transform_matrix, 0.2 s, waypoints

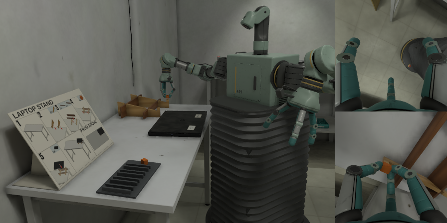R 119 -721 835, 15 10 -98, 71 -70 3, 10, tips 0 -29 145, 5 2 147, -4 1 147. L 305 389 920, 31 -15 -94, 16 -97 20, 142, tips 0 82 147, 70 -41 147, -71 -41 146. Base. Camera 1040 931 1245, -47 -84 -27, -86 50 -5
right matrix: 0.687 0.711 0.148 0.119 0.705 -0.702 0.102 -0.721 0.176 0.035 -0.984 0.835; gripper: 0.010; thumb: 0.000 -0.029 0.145; index: 0.005 0.002 0.147; middle: -0.004 0.001 0.147
left matrix: 0.939 0.156 0.307 0.305 0.209 -0.967 -0.147 0.389 0.274 0.202 -0.940 0.920; gripper: 0.142; thumb: 0.000 0.082 0.147; index: 0.070 -0.041 0.147; middle: -0.071 -0.041 0.146
base: 0.000 0.000 0.000

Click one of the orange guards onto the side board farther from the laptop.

right matrix: 0.691 0.708 0.146 0.120 0.701 -0.706 0.102 -0.721 0.175 0.032 -0.984 0.831; gripper: 0.047; thumb: 0.000 0.007 0.124; index: -0.037 -0.021 0.095; middle: 0.038 -0.022 0.094
left matrix: 0.939 0.163 0.302 0.305 0.216 -0.964 -0.152 0.389 0.266 0.208 -0.941 0.921; index: 0.071 -0.041 0.147
